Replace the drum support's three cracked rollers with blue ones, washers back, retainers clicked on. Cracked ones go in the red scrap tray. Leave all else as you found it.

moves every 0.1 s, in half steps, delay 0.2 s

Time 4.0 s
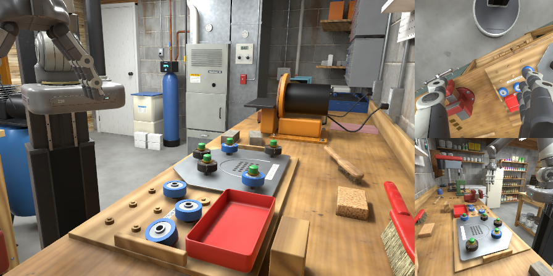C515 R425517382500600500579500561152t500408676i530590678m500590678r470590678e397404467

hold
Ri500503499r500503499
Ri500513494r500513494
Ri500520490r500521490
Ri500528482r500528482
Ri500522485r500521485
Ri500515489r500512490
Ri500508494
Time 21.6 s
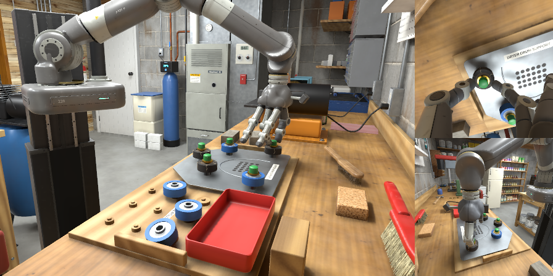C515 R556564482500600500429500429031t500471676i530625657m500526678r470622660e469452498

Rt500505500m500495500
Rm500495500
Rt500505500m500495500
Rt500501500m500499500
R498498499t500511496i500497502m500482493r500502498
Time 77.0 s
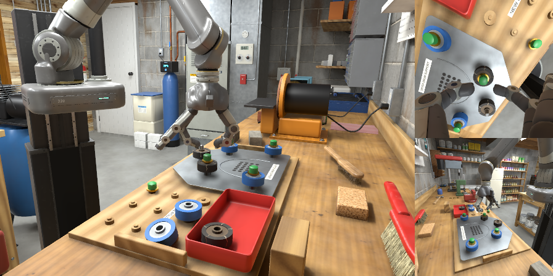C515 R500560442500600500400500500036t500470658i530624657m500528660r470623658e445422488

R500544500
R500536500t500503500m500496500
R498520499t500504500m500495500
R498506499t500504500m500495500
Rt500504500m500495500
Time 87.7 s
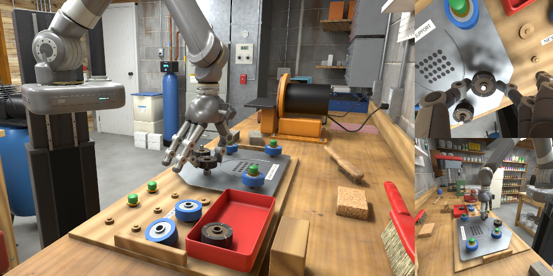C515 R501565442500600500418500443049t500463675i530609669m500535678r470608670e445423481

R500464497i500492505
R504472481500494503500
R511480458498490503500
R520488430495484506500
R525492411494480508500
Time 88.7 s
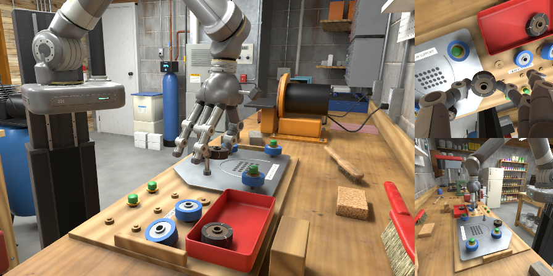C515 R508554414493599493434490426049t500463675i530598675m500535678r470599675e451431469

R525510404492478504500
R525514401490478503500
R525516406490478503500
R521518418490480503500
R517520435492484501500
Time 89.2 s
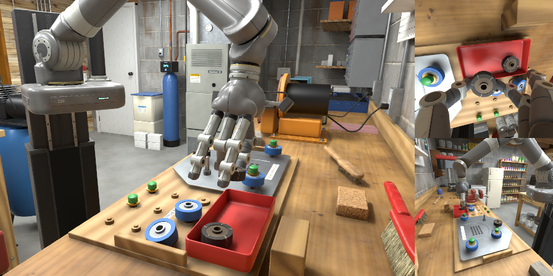C515 R515557386490598484452481414049t500463675i530598675m500535678r470599675e457447456

R511518458494490501500
R507514478496494499500
R506510489
R501508496
hold
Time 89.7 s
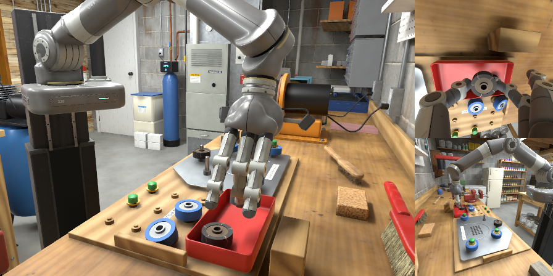C515 R519561372490597478463476410049t500463675i530598675m500535678r470599675e460455450

hold
hold
hold
R500514500
R499532502
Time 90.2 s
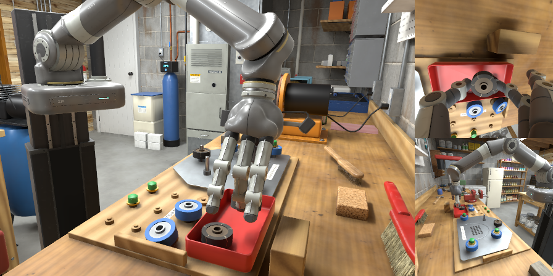C515 R519562372491597478462476411049t500463675i530598675m500535678r470599675e460455450

R499542502
R500544500
R500536500
R500524500
R499512502
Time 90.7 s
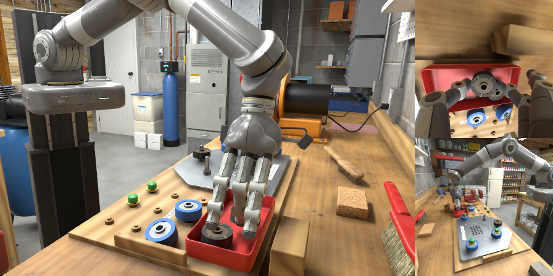C515 R519572372491597478462476411049t500463675i530598675m500535678r470599675e462461449

hold
hold
R500498500500498500500t500509499m500486497
Rt500501500m500499500
R498498499500498500500t500498500m500501500
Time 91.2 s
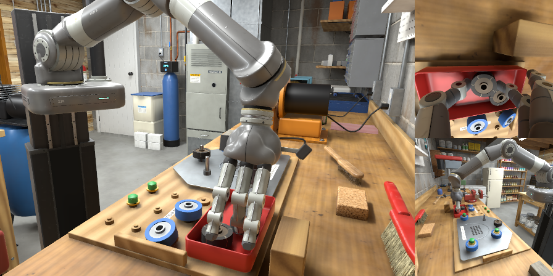C515 R519574372491597478462476411049t500463675i530598675m500535678r470599675e462461449

Rt500498500m500503500
R500500500t500496500m500503500
R500496500
R500478500500502500500t500498500i500502499m500502500r500502499
R500460500500504500500i500509495r500508495
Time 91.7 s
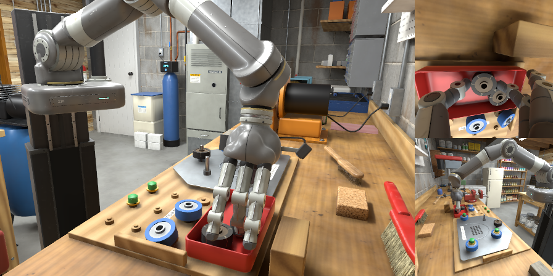C515 R519574372491597478464476410056t500459676i530598675m500539678r470599675e462461449

R499454502t500499500i500515491r500514491
R497458500502504501500i500518488m500501500r500519487
R492468497503512502500i500516488r500515489
R484478495506526502500i500510492r500512491
R473484492508540503500i500508493r500507494
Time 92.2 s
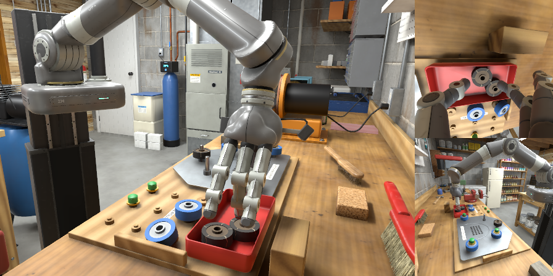C515 R518564372490597478460476411059t500458676i530614666m500540678r470614665e460456450

R463488490510552503500r500505496
R460494490512558501500
R460496490512558501500
R460496490513556500500i500501499
R460498490514556498500
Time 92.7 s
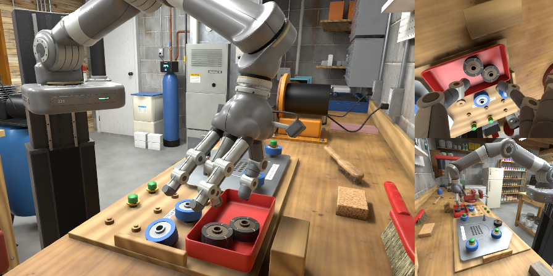C515 R509560370482598493425482436060t500458676i530624658m500540678r470625657e459461444

R456500489512556497500
R456502489511556496500
R457500490511556496500
R457502490510556493500
R457504490509556492500
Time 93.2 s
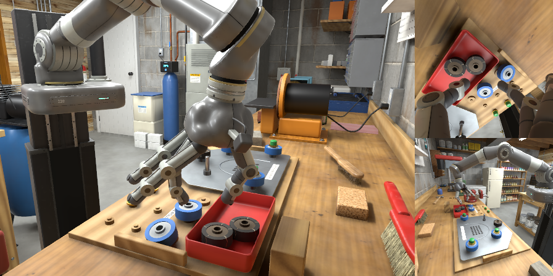C515 R498560368487598514402489484060t500458676i530624657m500540678r470625657e453461435

R456504492509556492500
R455506493507556490500e467466488
R456508492506554489500
R460510493504550491500
R466512495503544492500
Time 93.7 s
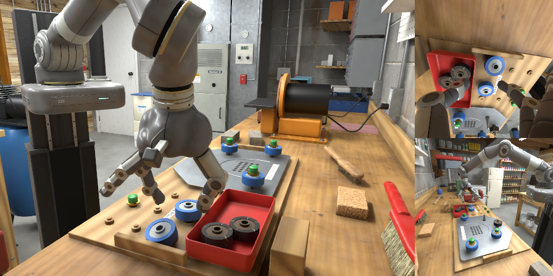C515 R486561366507597524408497538060t500458676i530625657m500540678r470625657e444453432

R477512498502530494500
R484510498501518496500
R491508498500510497500
R496508499
hold
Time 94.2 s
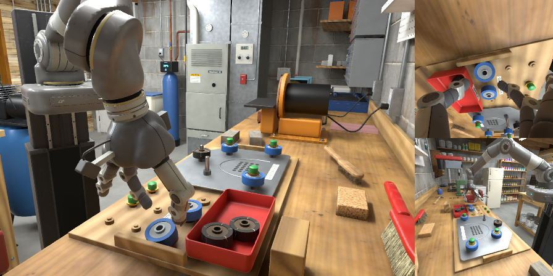C515 R479564365520595522424501565060t500458676i530625657m500541678r470625657e441449432

R500502500500500500500
hold
hold
R499512502
R499524502
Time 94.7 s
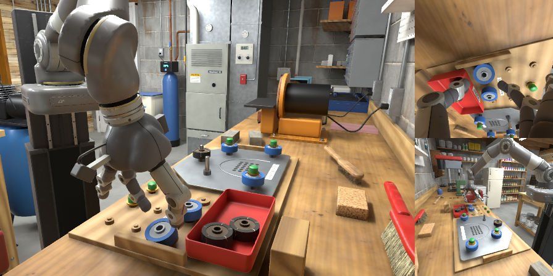C515 R479565365521595522425502566060t500458676i530625657m500541678r470625657e441449431

R500532500
R501530498
R500526500
R500518500t500504500m500496500
R500508500t500505500m500495500
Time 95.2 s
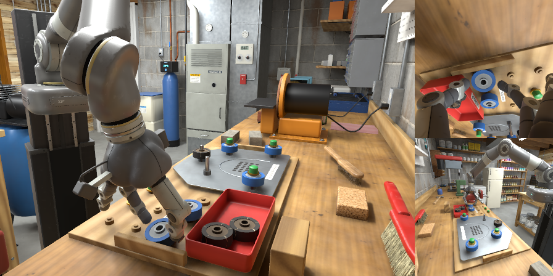C515 R479573365521595522424501566060t500458676i530625657m500541678r470625657e442453429

R500504500m500495500
Rt500505500m500495500
Ri500499501m500495499
Rt500509498i500495505m500485496r500497503
Rt500515496i500493506m500475492r500493506
Rt500517495i500493506m500474492r500491507
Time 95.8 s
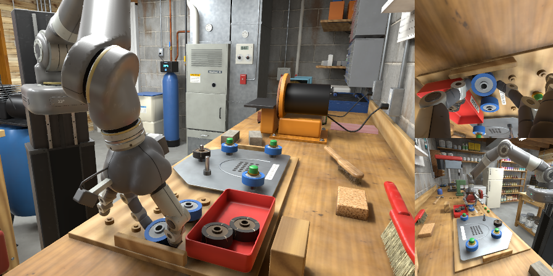C515 R479574364521595521424502566051t500462676i530624657m500536678r470624657e442454429

Rt500518495i500492506m500473492r500490508
R500496500t500517496i500492506m500474493r500493505
R500482500i500492506r500496503
R500468500i500492505m500475493
R499462502t500516496i500492505
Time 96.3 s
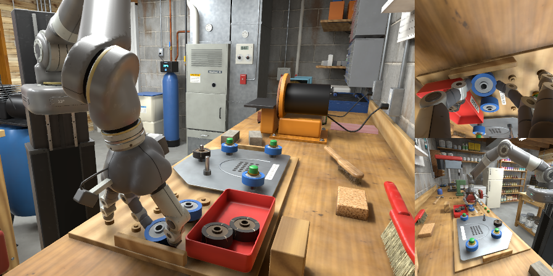C515 R479574365521595522424502566048t500463675i530613666m500534678r470609669e442453430

R499460504t500515496i500493504m500476493
R506462522499494502500i500492504m500477494r500499500
R515462546496488505500t500515497
R523466575494482508500i500494503
R528470596492478507500t500514497i500494503r500496502
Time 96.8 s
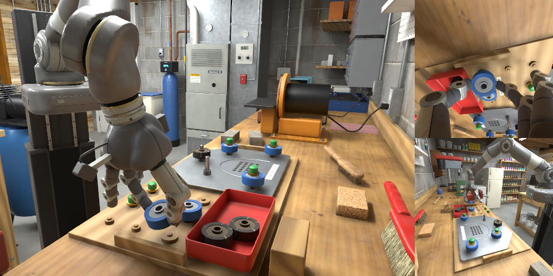C515 R480563368520596521423502563048t500463675i530602673m500534678r470607671e442445436

R529476604490474507500m500478494r500494504
R531480606491474508500r500493504
R531484606491474508500t500513497m500479494
R531488606491474506500r500499500
R531490606491474506500r500499500
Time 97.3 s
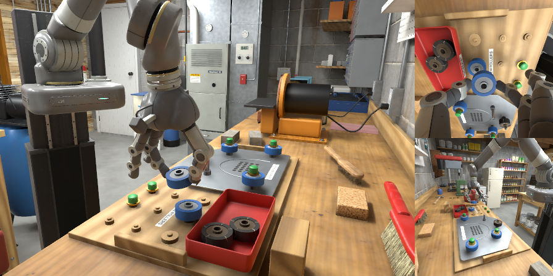C515 R487556395509598516410501544048t500463676i530595676m500535678r470601674e445430459

R531492606491474506500r500498500
R532496607489474504500
R529498604489474504500r500496502
R526500595490476503500
R523504582493480502500
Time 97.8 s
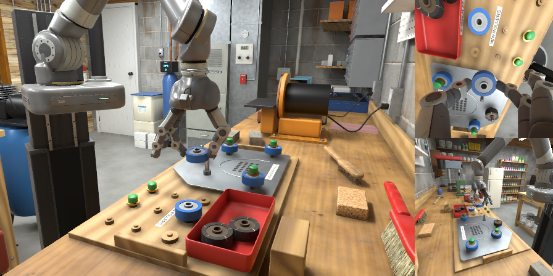C515 R496555425502600506402501520048t500463676i530595676m500535678r470598675e444422480

R517506558496486502500
R509508534497492500500
R505508516
R502506507500498500500
hold
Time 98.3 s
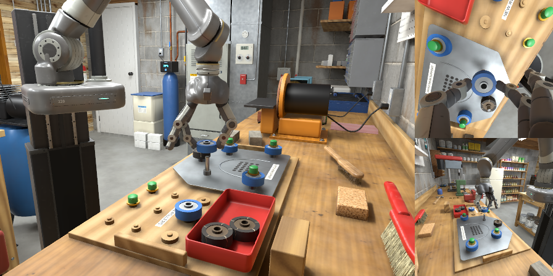C515 R501556442500600501400500506048t500463676i530595676m500535678r470595676e444421488

R500500500500500500500
hold
hold
R500510500
R500518500
R500520500
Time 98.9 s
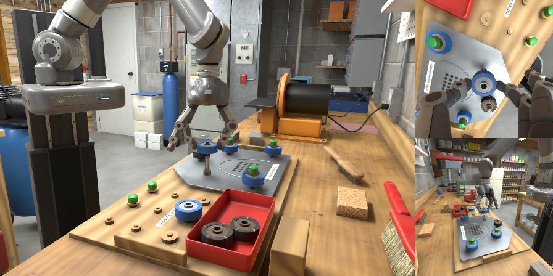C515 R501557442500600500400500505048t500463676i530595676m500535678r470595676e444422488

R498522499
R498532499
R500540500
R500538500
R500528500
